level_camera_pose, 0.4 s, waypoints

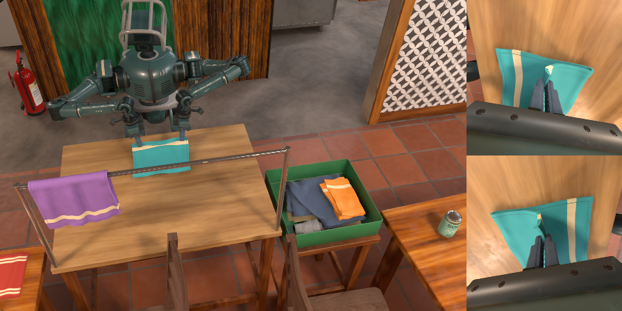R -410 1353 1483, 16 98 -8, -21 12 97, 4. L -219 1352 1527, -10 99 -12, 21 -10 -97, 5. Base. Camera 2242, 1 69 72, 100 -1 0
R398838621516598492479512597004 L445838632490599488521490403005 B500500500

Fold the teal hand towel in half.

R395849635517597483479520596000 L442848646492597479520481404000
